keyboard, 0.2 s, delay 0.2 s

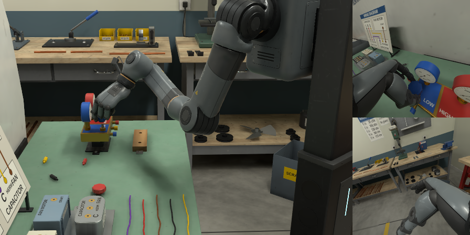R 447 383 1765, -74 64 18, 33 12 94, 96, tips 17 -13 122, 29 106 123, 6 107 125, -18 107 121. L -249 537 1434, -27 92 27, 56 -8 82, 21, tips 18 -17 124, 25 -63 125, 6 -45 63, -14 -42 57. Base. Camera 671, 0 35 94, 100 0 0

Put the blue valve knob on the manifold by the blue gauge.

L> f2 i3 j2 x15
